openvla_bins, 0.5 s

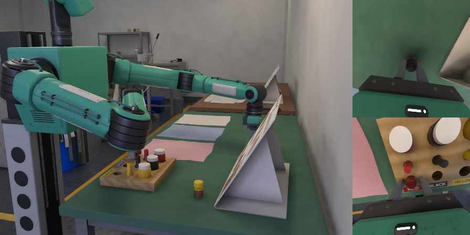R -153 135 1241, 2 98 22, -29 21 -93, 46. L 322 105 1384, 1 98 22, -29 21 -93, 26. Base. Camera 1250, -2 -98 -22

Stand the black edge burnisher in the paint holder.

137 95 110 128 128 128 108 119 98 123 127 128 126 50 128 128 128
